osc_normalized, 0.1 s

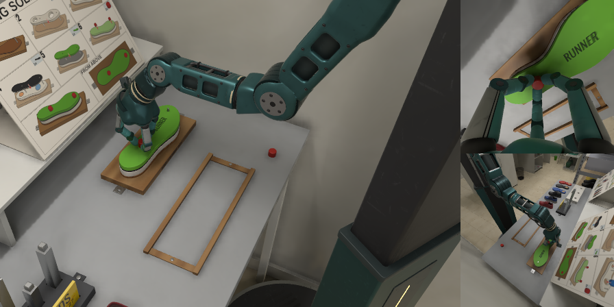R 464 242 72, 3 -5 -100, -59 -81 2, 15, tips 0 -15 151, 14 8 151, -13 8 151. Base. Camera -366 593 934, 57 -43 -71, -54 -84 8

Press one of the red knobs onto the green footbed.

[0.000, 0.000, -0.006, 0.000, 0.000, 0.000, 0.82, 0.000, 0.000, 0.000, 0.006, -0.006, 0.002, -0.006, -0.006, 0.002, 0.000, 0.000, 0.000]
